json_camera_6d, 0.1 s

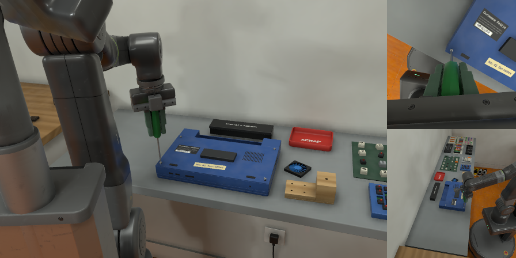R -100 3 991, 6 88 47, 96 -18 23, 24. Base. Camera 1438, -5 -88 -47
{"arm": {"position": [-0.100, 0.003, 0.991], "rotation": [-0.287, -0.441, 0.851, 0.956, -0.184, 0.227], "gripper": 0.024}, "base": [0.000, 0.000, 0.000]}

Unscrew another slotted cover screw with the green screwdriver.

{"arm": {"position": [-0.100, 0.002, 0.991], "rotation": [0.216, -0.472, 0.854, 0.975, 0.057, -0.215], "gripper": 0.000}, "base": [0.000, 0.000, 0.000]}
